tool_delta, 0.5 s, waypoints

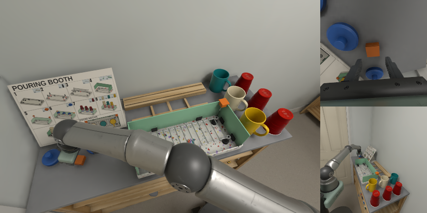R -357 614 231, -34 94 3, -7 0 -100, 55. Base. Camera 682, -1 78 62, 100 1 0

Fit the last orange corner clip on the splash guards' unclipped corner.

R508500547500501500500 B500500500
